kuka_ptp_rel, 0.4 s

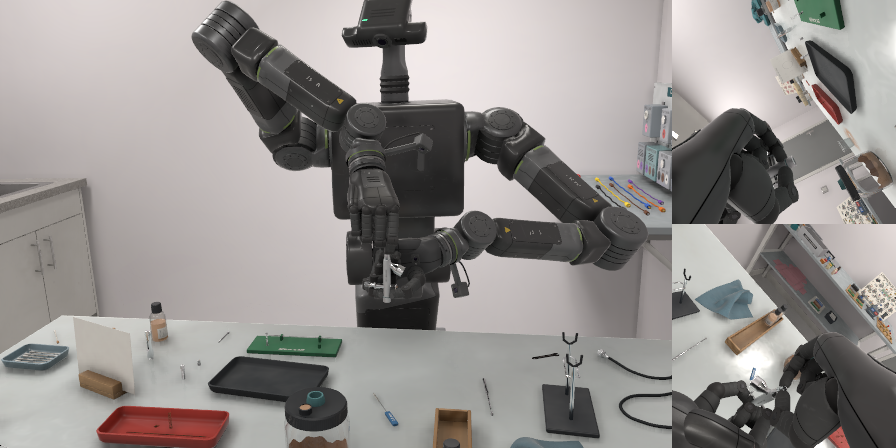R joints 137 18 -131 119 73 -48 98, 445 -44 216, 7 0 -100, 99 14 7, 0, tips 17 35 106, 20 54 108, 6 43 68, -10 41 60, -21 40 54. L joints 47 36 -70 121 15 -26 -40, 450 -47 151, 92 -34 -22, 34 94 0, 0, tips 18 -35 106, 19 -55 108, 7 -45 62, -11 -43 55, -23 -42 51. Torso joints 369. Base. Camera 1377 -71 502, -97 -5 -24, -4 100 -4

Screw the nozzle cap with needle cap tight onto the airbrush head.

R: PTP_REL {A1 -6.14, A2 -5.09, A3 8.20, A4 -5.45, A5 7.32, A6 -22.54, A7 17.75}
R: GRIP(0.2)
L: PTP_REL {A1 -0.07, A2 -0.08, A3 -0.03, A4 -0.10, A5 -0.08, A6 0.03, A7 -0.02}
